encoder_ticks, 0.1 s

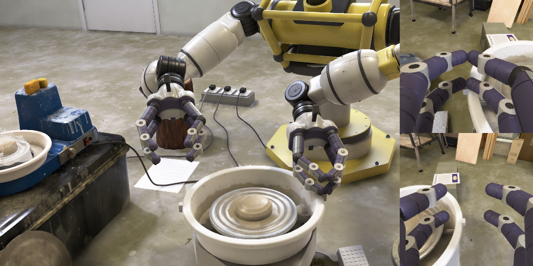R joints 85 28 -44 95 43 -55 108, 1103 -115 534, 79 48 -38, 52 -85 0, 70, tips 29 -48 235, 29 48 235, -29 48 235, -29 -48 235. L joints 130 23 -120 112 -143 102 36, 936 270 427, 79 49 -37, 53 -85 1, 0, tips 30 12 234, 29 -10 235, -29 -11 234, -29 11 234. Torso joints 41. Camera 2122 638 1189, -76 -49 -44, -51 86 -8
3009,2362,1546,3125,2536,1424,3280,70,29,-48,235,29,48,235,-29,48,235,-29,-48,235,3524,2304,688,3322,423,3203,2453,0,30,12,234,29,-10,235,-29,-11,234,-29,11,234,41

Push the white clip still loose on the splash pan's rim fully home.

3012,2362,1547,3125,2536,1423,3280,70,29,-48,235,29,48,235,-29,49,235,-29,-48,235,3519,2302,684,3319,421,3201,2455,0,30,10,233,29,-7,234,-29,-9,233,-29,9,233,40
